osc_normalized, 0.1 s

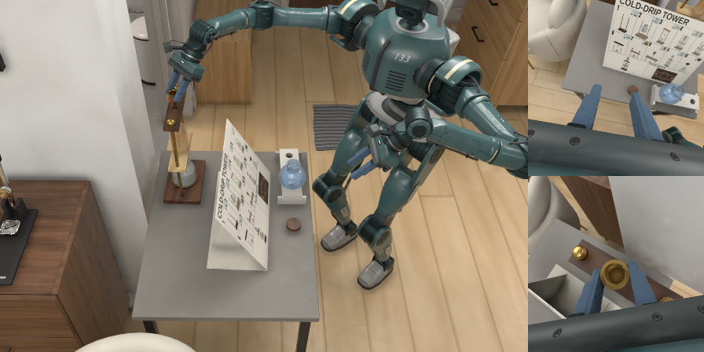R 702 -314 411, 59 4 -81, 7 -100 0, 33. L 477 249 423, 53 -37 -77, -57 -82 0, 39. Base. Camera 1264 866 1450, -41 -53 -74, -80 60 2

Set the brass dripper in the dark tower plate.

[0.000, 0.000, -0.043, 0.000, 0.000, 0.000, 0.99, 0.000, 0.000, 0.000, 0.000, 0.000, 0.000, 0.29, 0.000, 0.000, 0.000]
